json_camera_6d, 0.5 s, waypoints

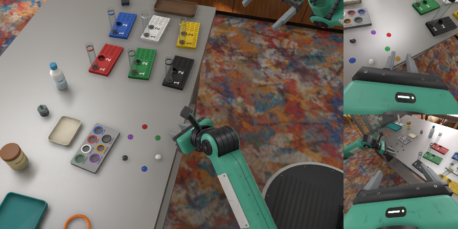R 254 -288 893, -71 69 14, -59 -69 42, 110. L 17 48 945, -48 -10 87, 77 -52 37, 32. Camera 1692, 0 -58 -81
{"right": {"position": [0.254, -0.288, 0.893], "rotation": [-0.391, -0.214, -0.895, -0.588, -0.690, 0.422], "gripper": 0.110}, "left": {"position": [0.017, 0.048, 0.945], "rotation": [-0.420, -0.846, -0.329, 0.768, -0.524, 0.367], "gripper": 0.032}}

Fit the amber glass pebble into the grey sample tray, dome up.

{"right": {"position": [0.254, -0.287, 0.893], "rotation": [-0.390, -0.214, -0.896, -0.588, -0.691, 0.421], "gripper": 0.110}, "left": {"position": [0.013, 0.053, 0.963], "rotation": [-0.421, -0.845, -0.330, 0.767, -0.526, 0.368], "gripper": 0.032}}
